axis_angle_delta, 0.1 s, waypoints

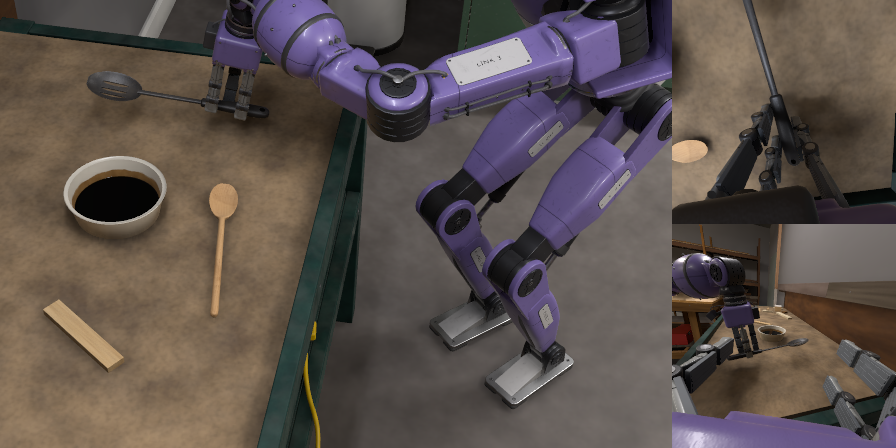R 411 -487 207, 87 48 -7, 47 -87 -11, 128. L 558 -272 67, 13 -14 -98, -66 -75 2, 22. Camera 1373 1111 1307, -44 -57 -69, -81 59 3

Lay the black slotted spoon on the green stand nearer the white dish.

right position: 0.0 0.0 0.0
left position: 2.4 -0.2 -0.7; rotation: 0.51 0.10 -0.86 3.5; gripper: 1.4
